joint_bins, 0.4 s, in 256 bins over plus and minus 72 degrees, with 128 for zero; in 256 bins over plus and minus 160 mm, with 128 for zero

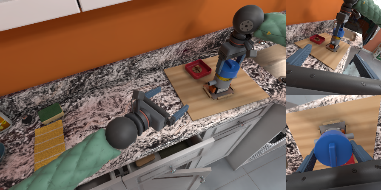R joints 39 111 -22 117 -68 98 -136, 472 -641 1066, 0 -1 -100, 44 90 -1, 83. L joints 100 19 -86 118 -103 14 27, 531 -324 1112, -7 -98 -18, -100 6 5, 110. Torso joints 485. Camera 331 -14 1584, 46 -43 -77, -73 -68 -6

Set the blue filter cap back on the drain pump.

128 128 127 128 128 128 128 172 128 128 128 128 128 128 128 254 128
